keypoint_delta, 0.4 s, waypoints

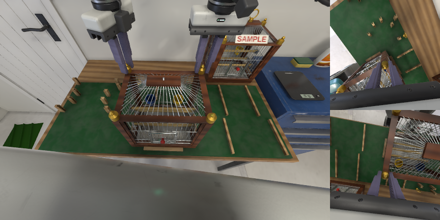R 128 270 345, 0 100 0, -100 0 1, 24. L -132 268 351, 0 100 0, 41 0 91, 24. Base. Head 7 57. Camera 1350, 0 84 54, 100 0 0

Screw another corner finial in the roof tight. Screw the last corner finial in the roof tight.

R501500500479500473519499526 L500500500516500469483499528 B500500500 E500500
